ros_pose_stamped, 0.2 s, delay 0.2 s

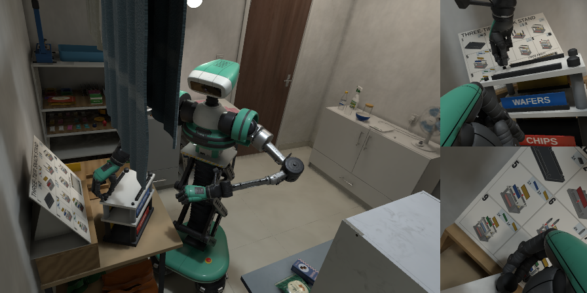R 626 -153 251, 4 0 -100, 90 -44 3, 16, tips 15 31 124, 24 63 125, 6 61 125, -10 42 58, -22 41 52. L 413 66 186, 6 -65 -76, -67 53 -52, 0, tips 21 -44 80, 18 -47 124, 6 -44 74, -10 -40 66, -22 -38 60. Base. Camera 1298 556 1014, -83 -31 -47, -41 90 13
right_pose: {position: {x: 0.6260, y: -0.1528, z: 0.2512}, orientation: {x: 0.847, y: 0.531, z: 0.017, w: 0.009}}
right_gripper: {position: 0.0162}
right_thumb: {thumb_x: 0.0145, thumb_y: 0.0306, thumb_z: 0.1244}
right_index: {index_x: 0.0235, index_y: 0.0626, index_z: 0.1253}
right_middle: {middle_x: 0.0058, middle_y: 0.0610, middle_z: 0.1254}
right_ring: {ring_x: -0.0096, ring_y: 0.0417, ring_z: 0.0580}
right_little: {little_x: -0.0216, little_y: 0.0414, little_z: 0.0520}
left_pose: {position: {x: 0.4126, y: 0.0661, z: 0.1856}, orientation: {x: 0.348, y: -0.870, z: 0.335, w: 0.097}}
left_gripper: {position: 0.0000}
left_thumb: {thumb_x: 0.0210, thumb_y: -0.0441, thumb_z: 0.0802}
left_index: {index_x: 0.0176, index_y: -0.0474, index_z: 0.1244}
left_middle: {middle_x: 0.0062, middle_y: -0.0437, middle_z: 0.0743}
left_ring: {ring_x: -0.0103, ring_y: -0.0397, ring_z: 0.0658}
left_little: {little_x: -0.0221, little_y: -0.0384, little_z: 0.0601}
base: {forward: 0.0000, left: 0.0000, turn_left: 0.000}

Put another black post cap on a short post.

right_pose: {position: {x: 0.6262, y: -0.1530, z: 0.2401}, orientation: {x: 0.847, y: 0.531, z: 0.017, w: 0.009}}
right_gripper: {position: 0.0015}
right_thumb: {thumb_x: 0.0151, thumb_y: 0.0386, thumb_z: 0.1224}
right_index: {index_x: 0.0230, index_y: 0.0585, index_z: 0.1248}
right_middle: {middle_x: 0.0058, middle_y: 0.0590, middle_z: 0.1247}
right_ring: {ring_x: -0.0105, ring_y: 0.0411, ring_z: 0.0585}
right_little: {little_x: -0.0213, little_y: 0.0415, little_z: 0.0518}
left_pose: {position: {x: 0.4126, y: 0.0662, z: 0.1858}, orientation: {x: 0.348, y: -0.870, z: 0.335, w: 0.097}}
left_thumb: {thumb_x: 0.0215, thumb_y: -0.0448, thumb_z: 0.0808}
left_index: {index_x: 0.0176, index_y: -0.0476, index_z: 0.1248}
left_middle: {middle_x: 0.0058, middle_y: -0.0437, middle_z: 0.0748}
left_ring: {ring_x: -0.0103, ring_y: -0.0398, ring_z: 0.0665}
left_little: {little_x: -0.0220, little_y: -0.0385, little_z: 0.0600}
base: {forward: 0.0001, left: 0.0000, turn_left: 0.000}
